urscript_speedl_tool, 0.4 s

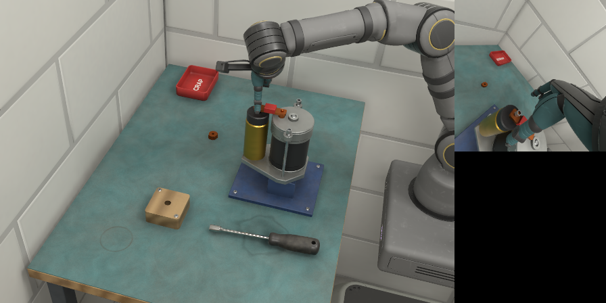R 98 669 949, 3 100 4, 19 -4 98, 58, tips 14 -9 104, 13 87 105, 5 37 62. Base. Camera 901, 3 66 75, 100 -4 0

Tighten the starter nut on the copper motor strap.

speedl(in_tool([0.008, -0.031, -0.008, 0.06, 0.04, 0.13]), a=5)
rq_move(93)
set_thumb([-0.001, 0.020, 0.003])
set_index([0.000, -0.029, 0.002])
set_middle([0.000, 0.000, 0.000])
set_base([0.000, 0.000, 0.000])
